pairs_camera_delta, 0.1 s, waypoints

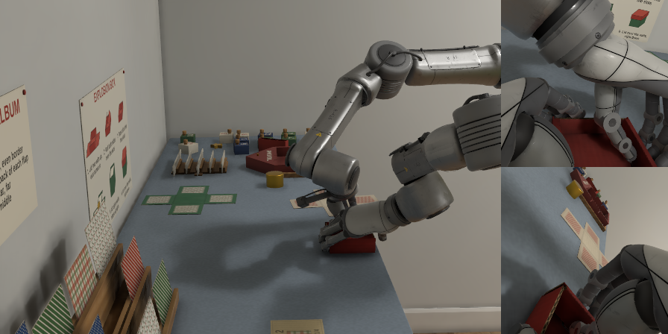R 213 133 1656, 32 82 46, -7 -47 88, 4, tips 18 43 131, 26 62 134, 6 63 134, -11 64 130. L 219 144 1588, -4 49 87, 100 -5 7, 104, tips 9 11 132, 25 -113 135, 6 -113 135, -12 -115 130. Base. Camera 591, -3 -97 -26

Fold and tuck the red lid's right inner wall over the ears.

R: position x=+0 y=-2 z=+0 rotation rx=+0.1 ry=+0.0 rz=+0.0 grip=-4 thumb thumb_x=+2 thumb_y=+29 thumb_z=-14 index index_x=-4 index_y=-19 index_z=-9 middle middle_x=-1 middle_y=-10 middle_z=-4 ring ring_x=+0 ring_y=-3 ring_z=-1 | L: position x=+0 y=+0 z=+0 rotation rx=-0.2 ry=+0.1 rz=+0.0 thumb thumb_x=+0 thumb_y=+0 thumb_z=+0 index index_x=+1 index_y=+0 index_z=+0 middle middle_x=+1 middle_y=+1 middle_z=+0 ring ring_x=+0 ring_y=+0 ring_z=+0 | base forward=+0 left=+0 turn_left=+0.0
